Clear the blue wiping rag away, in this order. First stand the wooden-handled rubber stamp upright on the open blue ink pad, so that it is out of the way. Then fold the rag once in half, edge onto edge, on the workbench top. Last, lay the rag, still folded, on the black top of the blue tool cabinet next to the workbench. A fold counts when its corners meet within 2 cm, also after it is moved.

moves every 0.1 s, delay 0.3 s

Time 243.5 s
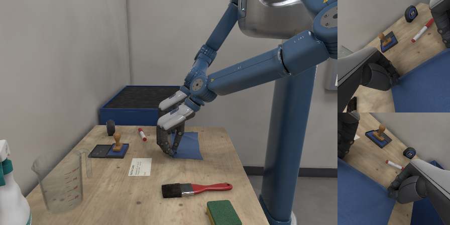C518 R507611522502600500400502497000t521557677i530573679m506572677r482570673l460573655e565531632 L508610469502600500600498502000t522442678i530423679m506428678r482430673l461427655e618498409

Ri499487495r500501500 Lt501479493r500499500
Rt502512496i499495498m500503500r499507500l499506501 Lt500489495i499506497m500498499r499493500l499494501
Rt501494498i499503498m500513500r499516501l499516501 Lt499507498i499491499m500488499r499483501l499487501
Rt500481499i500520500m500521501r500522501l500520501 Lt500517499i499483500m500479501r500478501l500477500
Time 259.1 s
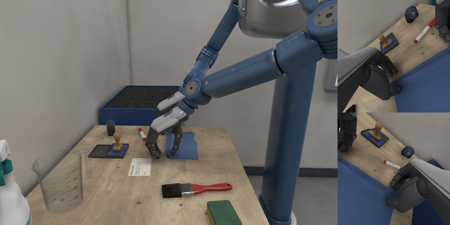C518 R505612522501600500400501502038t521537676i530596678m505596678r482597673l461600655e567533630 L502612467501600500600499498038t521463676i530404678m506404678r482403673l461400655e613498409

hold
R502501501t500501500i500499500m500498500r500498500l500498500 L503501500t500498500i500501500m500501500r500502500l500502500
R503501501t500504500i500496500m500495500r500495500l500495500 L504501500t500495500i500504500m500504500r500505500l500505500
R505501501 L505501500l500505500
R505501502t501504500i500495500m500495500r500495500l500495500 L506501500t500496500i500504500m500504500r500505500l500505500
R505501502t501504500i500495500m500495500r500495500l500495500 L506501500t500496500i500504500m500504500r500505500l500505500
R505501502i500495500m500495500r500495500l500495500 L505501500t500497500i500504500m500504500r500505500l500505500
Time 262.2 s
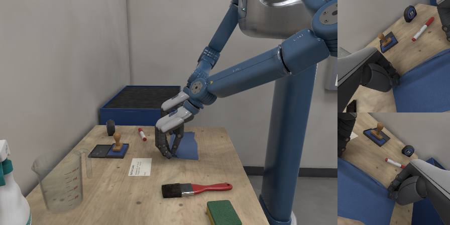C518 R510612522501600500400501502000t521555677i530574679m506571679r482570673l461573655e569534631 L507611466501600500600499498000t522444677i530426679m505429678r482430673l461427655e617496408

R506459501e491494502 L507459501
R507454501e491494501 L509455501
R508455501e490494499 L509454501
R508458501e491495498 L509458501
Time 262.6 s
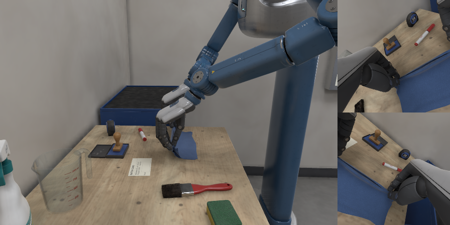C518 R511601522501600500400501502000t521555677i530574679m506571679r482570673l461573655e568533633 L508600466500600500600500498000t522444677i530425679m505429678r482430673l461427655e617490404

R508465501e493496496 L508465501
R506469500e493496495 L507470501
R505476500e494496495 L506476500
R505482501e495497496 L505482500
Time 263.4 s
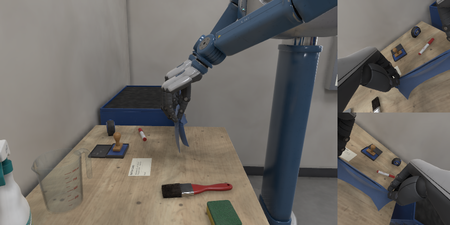C518 R516574522501600500400501502000t521555677i530574679m506571679r482570673l461573655e563530634 L513574466500600500600500498000t522443677i530425679m505429678r482430673l461427655e614464394

hold
hold
hold
hold
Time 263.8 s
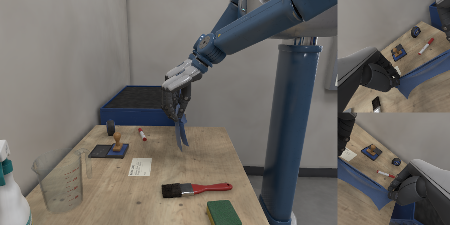C518 R516574522501600500400501502000t521555677i530574679m506571679r482570673l461573655e563530633 L513574466501600500600499498000t522443677i530425679m505429678r482430673l461427655e614463393

hold
hold
hold
hold
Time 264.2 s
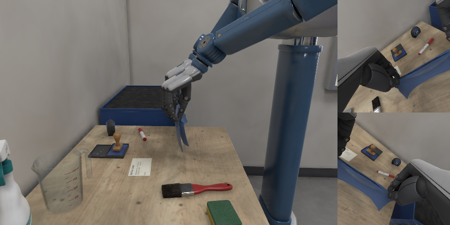C518 R516574522501600500400501502000t521555677i530574679m506571679r482570673l461573655e563530633 L513574466501600500600499498000t522443677i530425679m505429678r482430673l461427655e614463393

hold
hold
hold
hold
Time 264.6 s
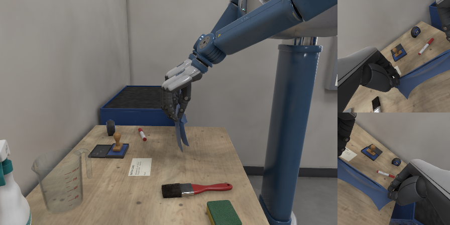C518 R516574522501600500400501502000t521555677i530574679m506571679r482570673l461573655e563530633 L513574466501600500600499498000t522443677i530425679m505429678r482430673l461427655e614463393

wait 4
R502497502 L502497502
R503490508 L504490507
R505481515500501500500 L505481514500501499500
R505475525499502499500 L506474524500502499500
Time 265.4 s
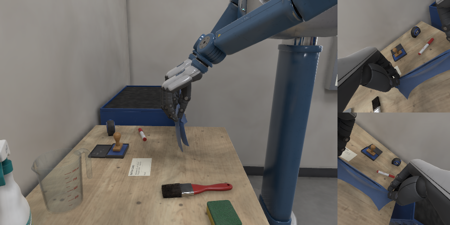C518 R516574522501600500400501502000t521555677i530574679m506571679r482570673l461573655e563530633 L513574466501600500600499498000t522443677i530425679m505429678r482430673l461427655e614463393

R505472533e497496522 L505471533501502499500
R503475543500501499500e496494531 L503474542501502498500
R500478549501502499500e498494537 L499478548501502498500
R497485553e501494541 L496484552
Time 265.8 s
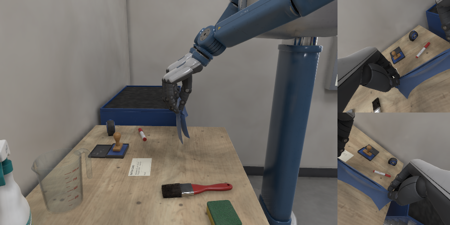C518 R517566529502600499400502504000t521555677i530574679m506571679r482570673l461573655e563530638 L515566473502600501600498497000t522443677i530425679m505429678r482430673l461427655e613461393

R495489553e503492545 L494489553501501499500
R493495554e506491548 L493494553
R492497555500501499500e509489549 L492497553501501499500
R494499555e512487550 L493498555
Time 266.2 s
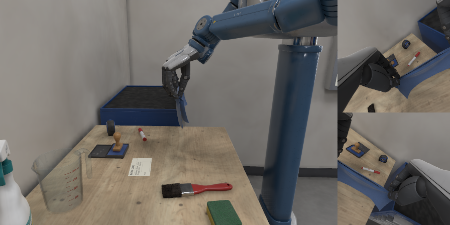C518 R517558549502600499400502505000t521555677i530574679m506571679r482570673l461573655e563528654 L514558493503600502600497495000t522443677i530425679m505429678r482430673l461427655e610478399

R495499555e514485550 L494499555500501500500
R496500555e516484550 L496499555
R497499555e517481550 L497499554500501500500
R498499555501501500500e520479549 L498499554500501501500
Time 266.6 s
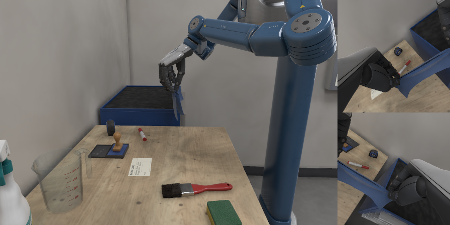C518 R514557571503600499400503506000t521555677i530574679m506571679r482570673l461573655e567524675 L510557515505600503600495493000t522443677i530425679m505429678r482430673l461427655e601503415

R500499555e522476548 L499499555500501501500
R502500555500501501500e525474548 L501499555500501501500
R503500555500501501500e527472547 L502498555
R504499554e528468545 L503499554500501501500
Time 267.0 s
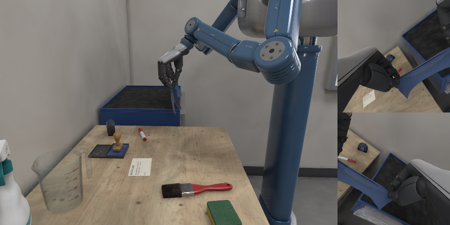C518 R512557594503600499400503507000t521555677i530574679m506571679r482570673l461573655e575516696 L508557538504600503600496492000t522443677i530425679m505429678r482430673l461427655e590520435

R505499554501501500500e529465542 L504499554
R505500554501501501500e530463540 L504500553499501502500
R505500553501501501500 L505500553
R504501553 L504501553500501502500
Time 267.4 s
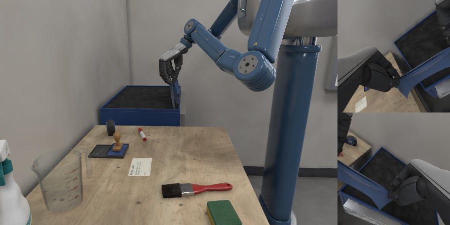C518 R513557617502600499400502508000t521555677i530574679m506571679r482570673l461573655e587504717 L509557561503600502600497491000t522443677i530425679m505429678r482430673l461427655e582531456

R503503552501501501500 L503503552500501502500e486507548
R498510547 L497510547e487503542
R491518539 L490518539500500501500e490502535
R480528524 L480529523e494500520
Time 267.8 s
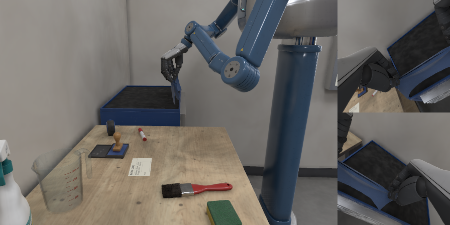C518 R515558640501600500400501509000t521555677i530574679m506571679r482570673l461573655e601488733 L510558584501600501599499490000t522443677i530425679m505429678r482430673l461427655e576537478

R471536509 L470537508e495499507
R464538501500500500500 L463539500e493497502
R461537500 L460537499e491496504
R462532501 L461533500e489495506
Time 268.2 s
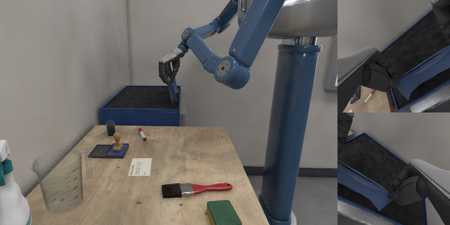C518 R509567655501600500400501510000t521555677i530574679m506571679r482570673l461573655e607479739 L505567599501600499599499490000t522443677i530425679m505429678r482430673l461427655e571538493

R465530502 L464530501e489495508
R468526502 L469526501e490496509
R472522501 L472522500e490496509
R476517499 L476519498501499502500e491496508
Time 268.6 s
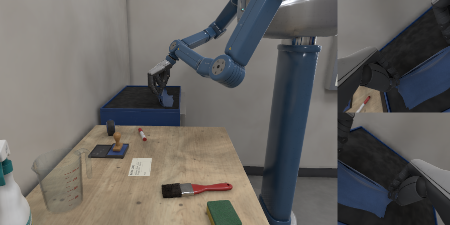C518 R493583656502600500400502509000t521555677i530574679m506571679r482570673l461573655e600489732 L488582600502600499599498489000t522443677i530425679m505429678r482430673l461427655e567536495

R480514498 L479515498
R485510498 L484511498
R490507498 L489507497
R495503498 L495504497
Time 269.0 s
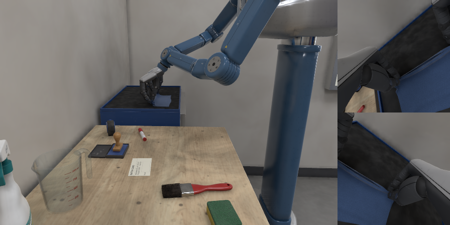C518 R481592657502600500400502509000t521555677i530574679m506571679r482570673l461573655e593496725 L477592602501600499599499490000t522443677i530425679m505429678r482430673l461427655e563535499

L499501497
hold
hold
hold
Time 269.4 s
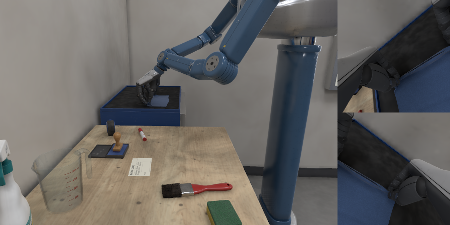C518 R477595657501600500400501509000t521555677i530574679m506571679r482570673l461573655e590498722 L472595602500600500600500490000t522443677i530425679m505429678r482430673l461427655e562534501

hold
R501499498 L500499498
R501499497 L500499497
hold
L501499497
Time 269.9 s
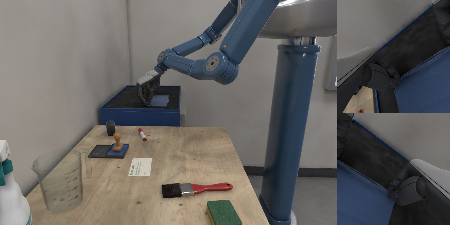C518 R477595657501600500400501510000t521555677i530574679m506571679r482570673l461573655e590499722 L472595601500600500600500490000t522443677i530425679m505429678r482430673l461427655e562534500

hold
L501499499
Rm500494497 Lt501480493
Rt501513495i499494497m500501498r500505501l499505501 Lt501488495i499507497m501499498r500495501l499495501
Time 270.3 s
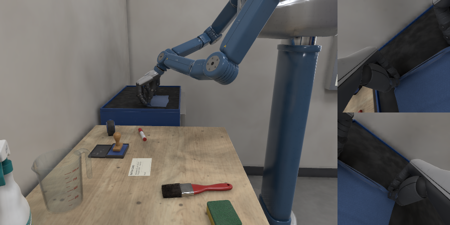C518 R477595657501600500400501509000t521555677i530574679m506571679r482570673l461573655e590499722 L472595601500600500600500490000t522443677i530425679m505429678r482430673l461427655e562534500

Rt500496499i500508500m500512500r500518501l497514501 Lt500505498i500491500m500488500r500482501l499486501
Rt500483500i500513499m500518500r500522500l500520500 Lt499519500i499488498m500483500r500478500l499477500
Rt500479501i500518500m500523501r501515499 Lt500521501i500482500m500479501r501485499l500483500
Rt500485501i500515500m500513500r500510499l501510500 Li500485500m500486500r500490499l501491499
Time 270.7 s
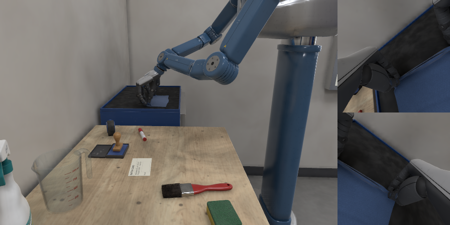C518 R477595657501600500400501509000t521556676i530575679m506572678r482573673l460576655e590499722 L472595601500600500600500490000t522443677i530425679m506427678r482427673l460424656e562534500

Ri500509500m500507500r500506500l501508500 Lt500505500r500494500l501494499
Rt500499500
Ll500497500
hold
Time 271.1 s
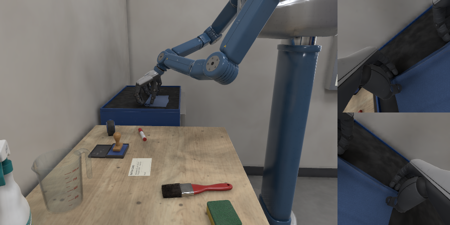C518 R477595657501600500400501509036t521537677i530594678m506595678r482594672l460595655e590499722 L472595601500600500600500490036t522463677i530406678m505405678r482406673l461404655e562534500

hold
R500498499
L500498499
R496496499 L496496499
R493493499 L492493499
R488485500 L489486500
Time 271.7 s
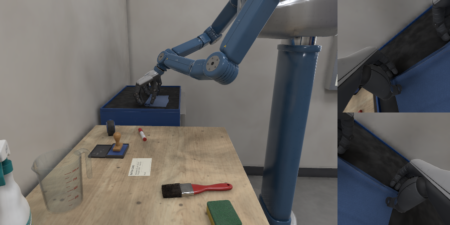C518 R477595657501600500400501509038t521536677i530596678m506596678r482597673l461600655e590499722 L472595601500600500600500490038t521463677i530404678m505404678r482403673l461400655e562534500

R487478501 L488479500
R495469500e492487506 L495469500
R507464498e498483512 L506463499e490494498
R515464498 L516465498
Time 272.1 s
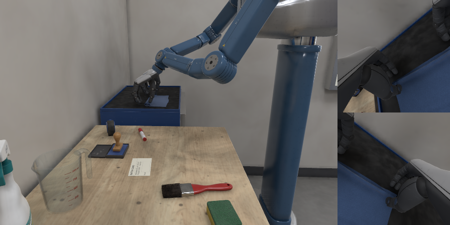C518 R474593657501600500400501509038t521536677i530596678m506596678r482597673l461600655e588498722 L469592601500600500600500490038t521463677i530404678m505404678r482403673l461400655e560533501

R519470497 L519471496
R518478497 L518478496
R514484498 L514483498
R508491498 L508491499
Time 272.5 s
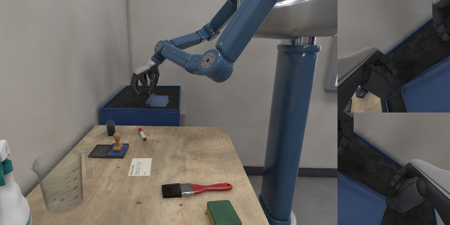C518 R474579657500600500400500510038t521536677i530596678m506596678r482597673l461600655e588492726 L469579601499600500600501490038t521463677i530404678m505404678r482403673l461400655e557531499

hold
hold
hold
hold
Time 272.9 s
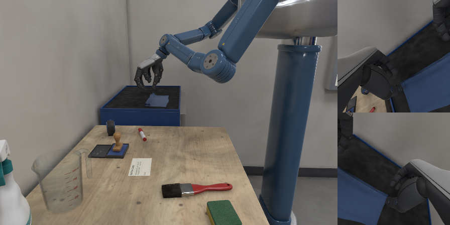C518 R480572656500600500400500510038t521536677i530596678m506596678r482597673l461600655e591489729 L475572600499600500600501490038t521463677i530404678m505404678r482403673l461400655e558532498

hold
R503498499 L503498499
R503498499 L503498499
hold
